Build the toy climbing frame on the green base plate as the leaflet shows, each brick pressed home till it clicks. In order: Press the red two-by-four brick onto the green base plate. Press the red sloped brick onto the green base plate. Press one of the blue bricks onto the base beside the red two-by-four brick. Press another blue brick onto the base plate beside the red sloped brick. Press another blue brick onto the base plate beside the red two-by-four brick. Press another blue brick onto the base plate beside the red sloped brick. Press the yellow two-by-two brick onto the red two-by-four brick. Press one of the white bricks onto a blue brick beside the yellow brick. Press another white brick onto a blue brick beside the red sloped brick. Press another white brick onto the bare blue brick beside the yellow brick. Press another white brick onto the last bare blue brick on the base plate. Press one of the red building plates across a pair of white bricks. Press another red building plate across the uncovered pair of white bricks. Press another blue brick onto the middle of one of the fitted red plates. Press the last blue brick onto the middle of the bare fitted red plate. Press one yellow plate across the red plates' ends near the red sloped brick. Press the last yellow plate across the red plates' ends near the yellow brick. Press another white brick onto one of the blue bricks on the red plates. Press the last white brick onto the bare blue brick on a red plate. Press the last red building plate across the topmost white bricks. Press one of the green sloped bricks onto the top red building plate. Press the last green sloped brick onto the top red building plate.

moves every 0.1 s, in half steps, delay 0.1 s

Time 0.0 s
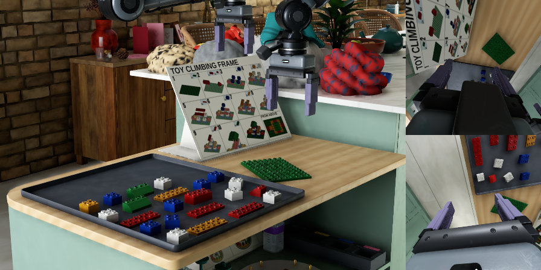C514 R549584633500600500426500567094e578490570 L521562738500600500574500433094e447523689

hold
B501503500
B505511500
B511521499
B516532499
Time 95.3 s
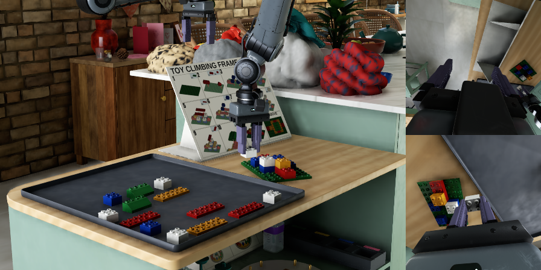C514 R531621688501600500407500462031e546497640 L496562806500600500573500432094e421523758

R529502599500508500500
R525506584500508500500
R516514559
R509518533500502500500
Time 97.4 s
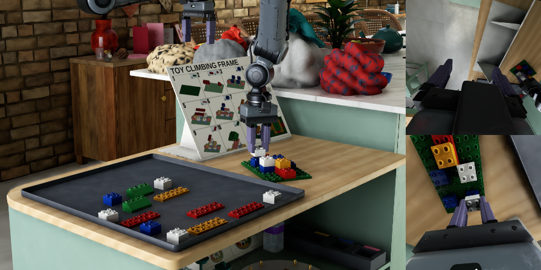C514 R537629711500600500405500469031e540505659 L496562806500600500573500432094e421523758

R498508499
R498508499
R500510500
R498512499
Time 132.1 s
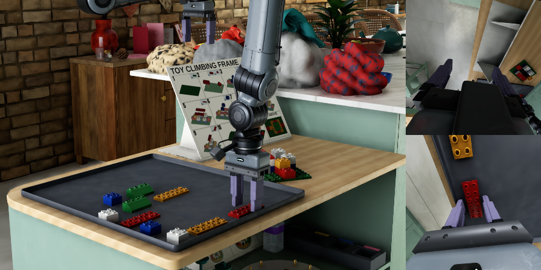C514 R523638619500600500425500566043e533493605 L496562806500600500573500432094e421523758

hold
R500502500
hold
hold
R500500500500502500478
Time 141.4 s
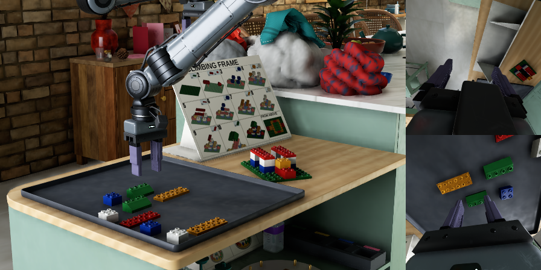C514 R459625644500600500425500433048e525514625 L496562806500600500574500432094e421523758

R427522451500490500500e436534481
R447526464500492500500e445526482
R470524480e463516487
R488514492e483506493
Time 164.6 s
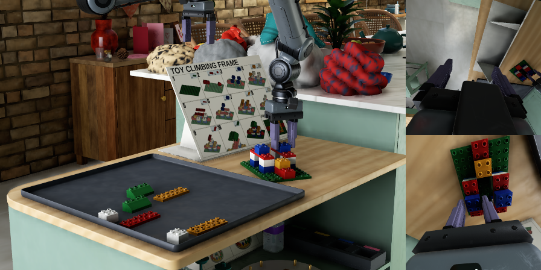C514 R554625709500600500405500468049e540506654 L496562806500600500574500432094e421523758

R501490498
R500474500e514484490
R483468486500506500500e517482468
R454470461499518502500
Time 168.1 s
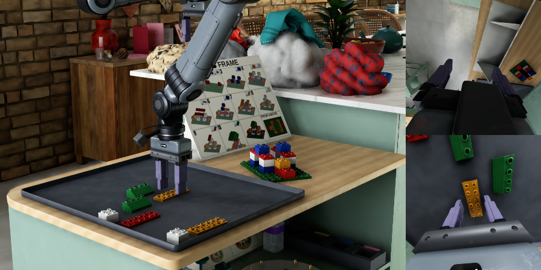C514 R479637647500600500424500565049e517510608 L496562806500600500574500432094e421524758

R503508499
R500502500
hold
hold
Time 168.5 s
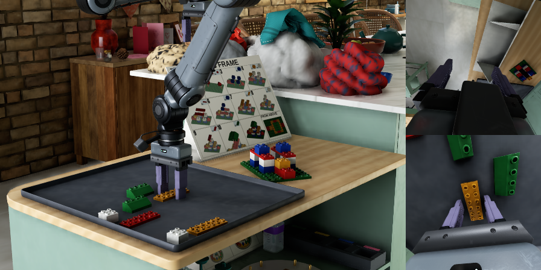C514 R479639647500600500424500565049e516511609 L496562806500600500573500432094e421523758

R500500500500500500472
hold
hold
hold
hold
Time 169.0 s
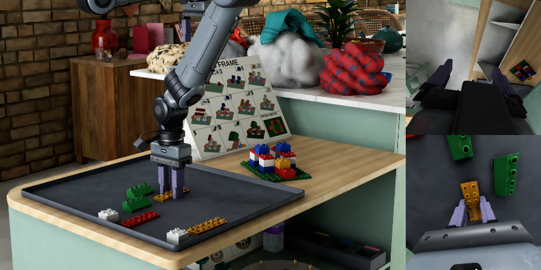C514 R479639647500600500424500565031e516511609 L496562806500600500573500432094e421524758

hold
R500496500
R500484500
R503468502
R519452518500506500500e530472491
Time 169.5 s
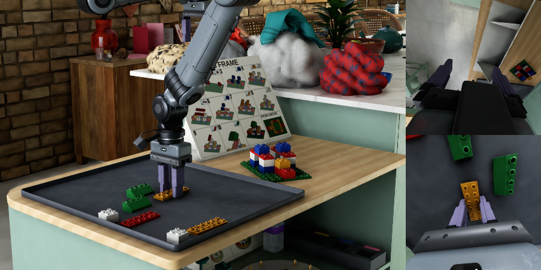C514 R479637648500600500424500565031e518509607 L496562806500600500573500432094e421523758

R539442538500512500500
R557450558500514500500
R567466569500516500500
R571474574500516500500
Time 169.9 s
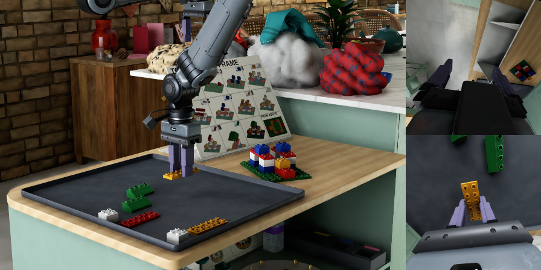C514 R489625657500600500430500572031e524504608 L496562806500600500573500432094e421523758

R575478575500516500500
R573482574500518500500e517510536
R572484575500518500500e517514543
R574486576500516500500
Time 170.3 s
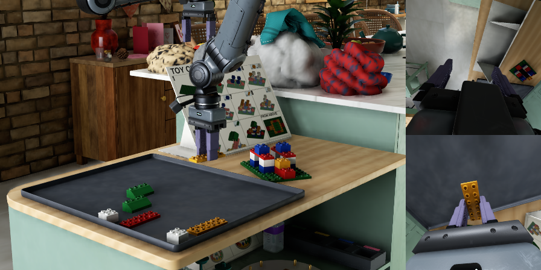C514 R505621674500600500441500581031e528506615 L496562806500600500573500432094e421523758

R573488574500516500500
R573490574500518500500
R574492576500518500500
R574492576498516499500
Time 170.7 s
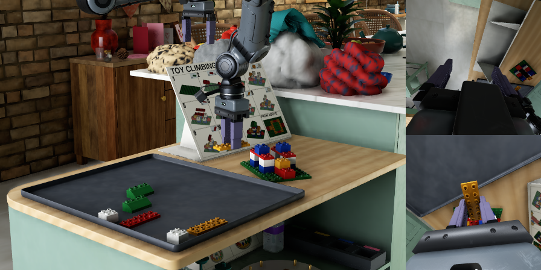C514 R522618691500600500452500588031e529511626 L496562806500600500573500432094e421523758

R572494575498516499500e513514574
R572498575500516500500
R570502569500516500500
R552508552500512500500
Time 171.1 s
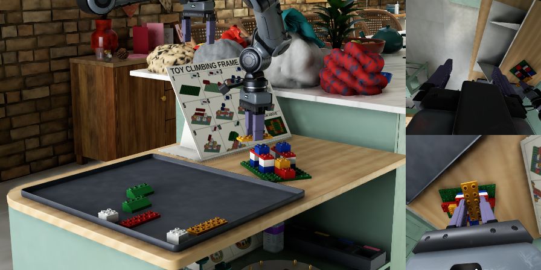C514 R538617708500600500464500593031e532514643 L496562806500600500573500432094e421523758

R533514534500508500500
R516514516
R505510503
hold
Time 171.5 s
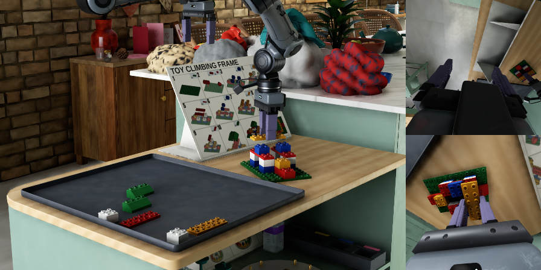C514 R544620714500600499468500595031e531515649 L496562806500600500573500432094e421523758

hold
hold
hold
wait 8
R500508500
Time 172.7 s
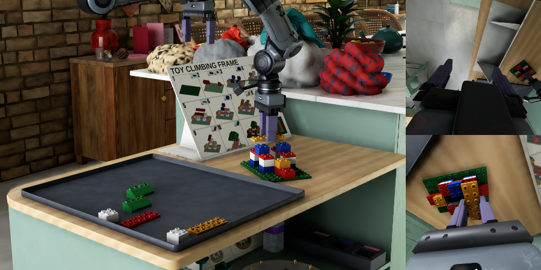C514 R544620714500600500468500595031e531515649 L496562806500600500573500432094e421523758

R498516499501500498500
R498520499
R499522497
R500516500
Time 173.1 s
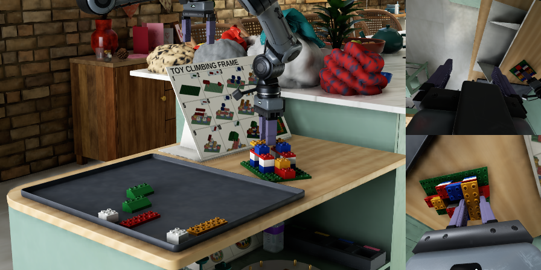C514 R544624714500600500468500595031e530515650 L496562806500600500573500432094e421523758

R500512500
R500508500
R500506500
R500510500
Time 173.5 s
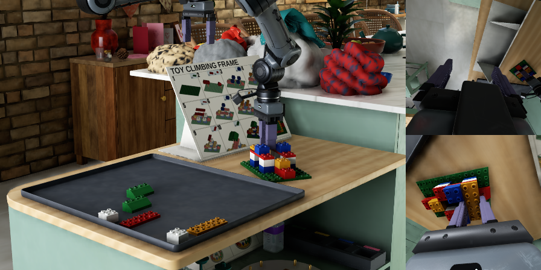C514 R544626714501600500468500595031e529516651 L496562806500600500573500432094e421523758

R498514499
R498520496
R498526496
hold
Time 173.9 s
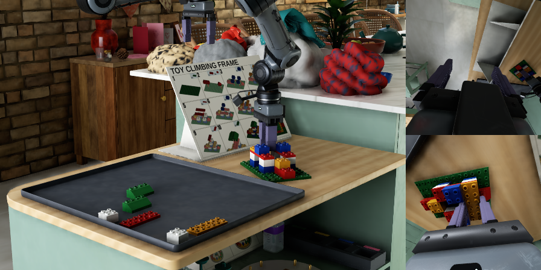C514 R544627714500600500468500595031e529516652 L496562806500600500573500432094e421523758

hold
R499512497
R500504500
R500502500
hold
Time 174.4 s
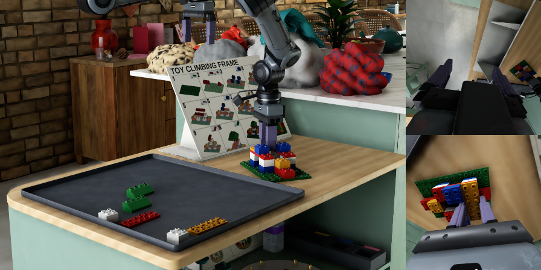C514 R544627714500600500468500595031e529517652 L496562806500600500574500432094e421524758

hold
hold
R500502500500500500510
R500502500500500500509
hold
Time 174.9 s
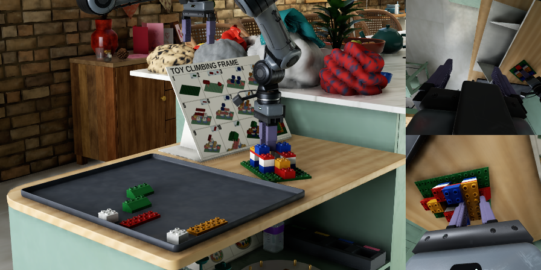C514 R544627714500600500468500595031e529516652 L496562806500600500573500432094e421523758

hold
R500496500
R500482500
R499466497
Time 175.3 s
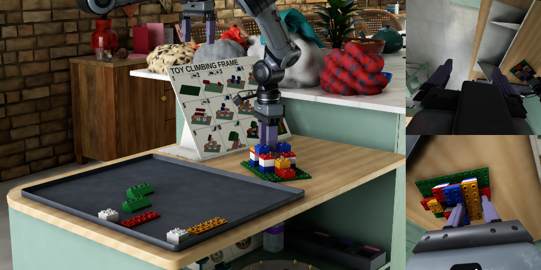C514 R544626714500600500468500595040e529516651 L496562806500600500573500432094e421523758

R495448482500498500500e520482463
R487440465500496500500
R477458434499494502500
R467484410499490502500
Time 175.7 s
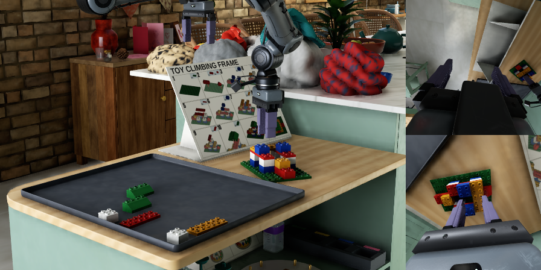C514 R542615706500600500466500594040e533512638 L496562806500600500573500432094e421523758

R461500397500488500500
R461502397500488500500
R463502401500488500500
R463504401500488500500
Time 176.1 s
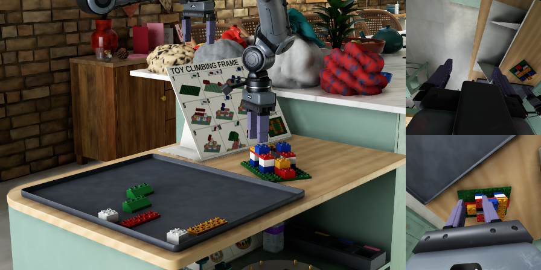C514 R533615683501600500457500590040e532504619 L496562806500600500573500432094e421523758

R463506398499488502500
R463508398499490502500e503448442
R463508401502490501500
R463508401500488500500
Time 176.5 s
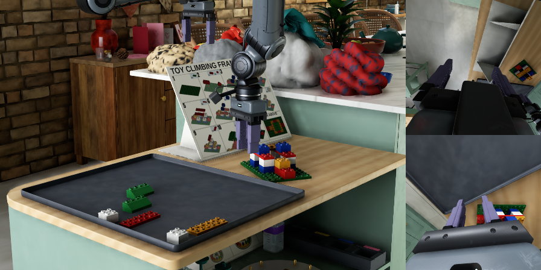C514 R526616663500600500450500587040e532496608 L496562806500600500573500432094e421523758

R463508398500488500500
R463510401500488500500
R464512399500488500500
R463512401500488500500
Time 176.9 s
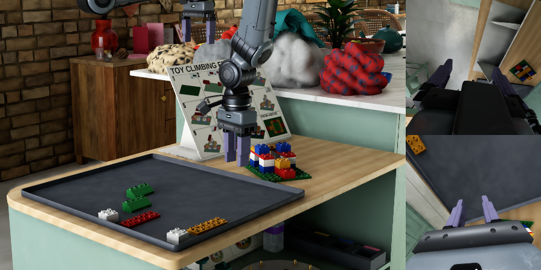C514 R517618638500600500441500581040e531485597 L496562806500600500573500432094e421523758

R464512399500488500500
R463514401500490500500
R463516401501490498500
R463520401500488500500
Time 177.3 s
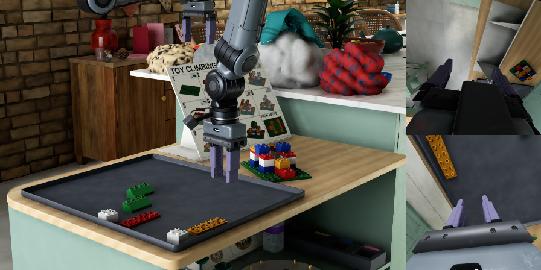C514 R509621615500600500435500576040e528481592 L496562806500600500573500432094e421523758

R462524402500488500500
R465528409500490500500
R473532429500492500500
R484534453500494500500
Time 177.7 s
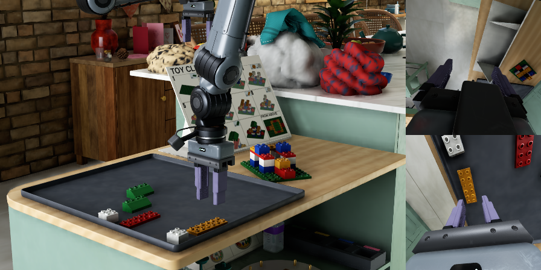C514 R502627597500600500429500571040e524483590 L496562806500600500573500432094e421523758

R493524478500496500500e489522505
R499510494
hold
hold
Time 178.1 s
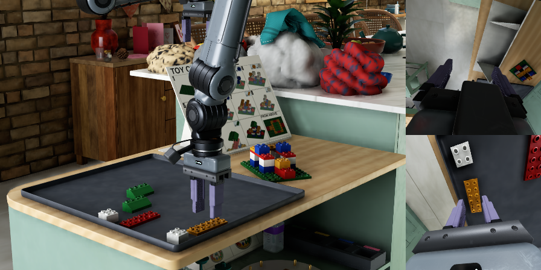C514 R500631593500600500427500569040e521488590 L496562806500600500574500432094e421523758

hold
R500500500
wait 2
R499510502
R501520503500502500500
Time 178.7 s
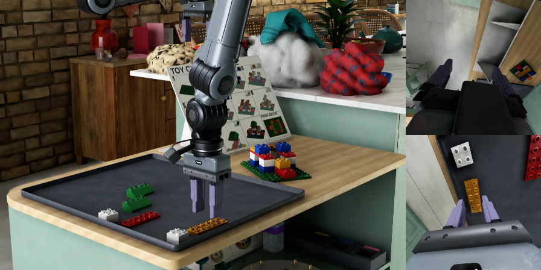C514 R500631593500600500427500569040e520489590 L496562806500600500574500432094e421523758

R501528506
R502534504
R502528501
R498516499
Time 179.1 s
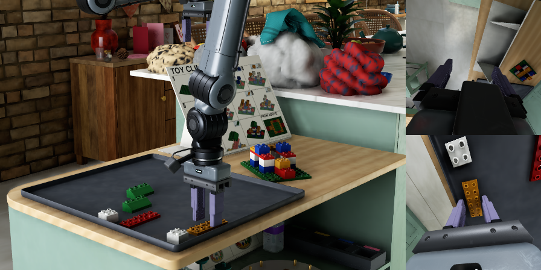C514 R501637593500600500428500569040e518493591 L496562806500600500573500432094e421523758

R500506500
hold
hold
hold
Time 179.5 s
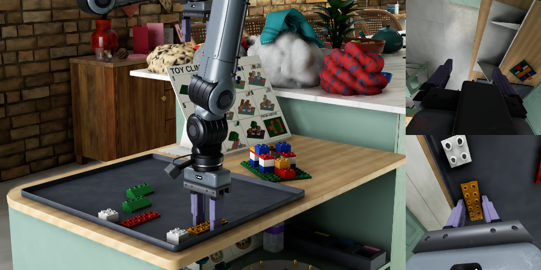C514 R501639594500600500428500569040e516495592 L496562806500600500573500432094e421523758

R500500500500500500481
hold
hold
hold
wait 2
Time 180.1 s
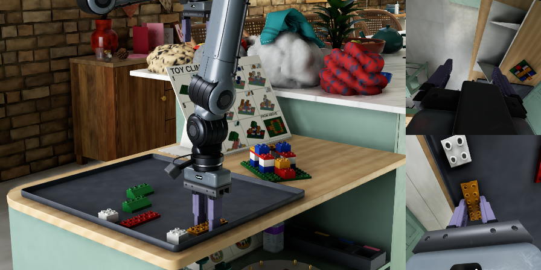C514 R501639594500600500428500569031e516495592 L496562806500600500573500432094e421523758

R500498500
R498484499
R501468503
R513452523500504500500
R524446550500508500500
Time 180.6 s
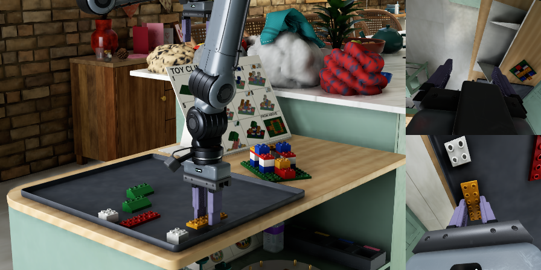C514 R501632596500600500429500570031e520489590 L496562806500600500573500432094e421523758

R536454572500510500500
R540468587500512500500
R541478593500512500500
R543482594500512500500
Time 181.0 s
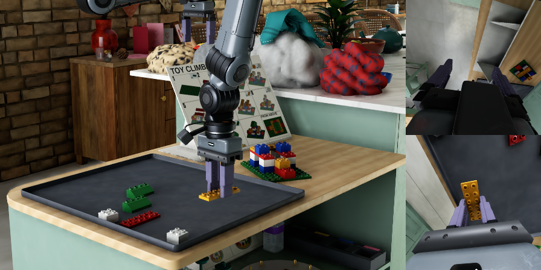C514 R510624614501600500435501576031e527483592 L496562806500600500573500432094e421523758

R546484593502512501500
R546484593502512501500
R544486595500512500500
R544488595500514500500e514524529
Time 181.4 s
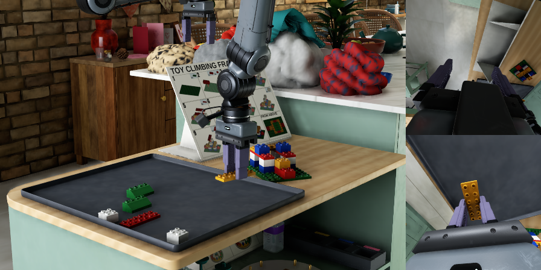C514 R519621632500600500442500581031e530484595 L496562806500600500573500432094e421523758

R543490594500514500500e514528533
R544490595500512500500
R543492594499512502500
R544494595499512502500
